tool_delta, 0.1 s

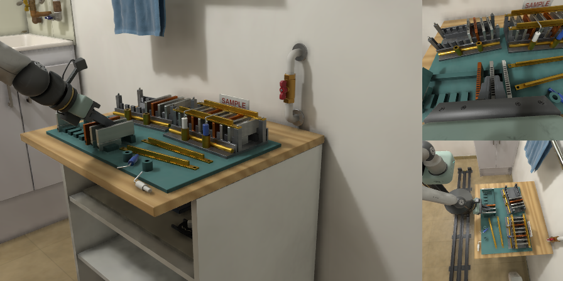R -270 336 1090, 56 63 54, 69 0 -72, 8. Base. Camera 400, -1 34 94, 100 2 0

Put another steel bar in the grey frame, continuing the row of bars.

R503500497500500500492 B500500500
